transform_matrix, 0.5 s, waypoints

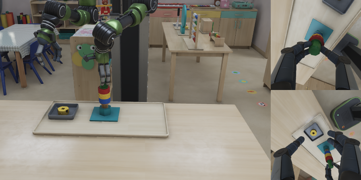R 493 -340 253, 0 0 -100, -87 49 1, 63, tips 0 -41 146, 12 39 147, -12 39 146. L 550 -85 181, 8 3 -100, -92 -38 -8, 20, tips 0 18 144, 12 -20 146, -12 -19 146. Base. Camera 1701 101 671, -91 -3 -42, -4 100 1
right matrix: -0.492 -0.871 -0.004 0.493 -0.871 0.492 0.004 -0.340 -0.001 0.005 -1.000 0.253; gripper: 0.063; thumb: 0.000 -0.041 0.146; index: 0.012 0.039 0.147; middle: -0.012 0.039 0.146
left matrix: 0.378 -0.923 0.077 0.550 -0.926 -0.377 0.028 -0.085 0.003 -0.082 -0.997 0.181; gripper: 0.020; thumb: 0.000 0.018 0.144; index: 0.012 -0.020 0.146; middle: -0.012 -0.019 0.146
base: 0.000 0.000 0.000

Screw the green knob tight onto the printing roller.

right thumb: 0.000 -0.040 0.146; index: 0.012 0.040 0.147; middle: -0.012 0.040 0.147
left matrix: -0.765 -0.642 0.052 0.551 -0.644 0.763 -0.054 -0.084 -0.005 -0.075 -0.997 0.181; gripper: 0.005; thumb: 0.000 -0.011 0.129; index: 0.012 0.006 0.135; middle: -0.012 0.007 0.135
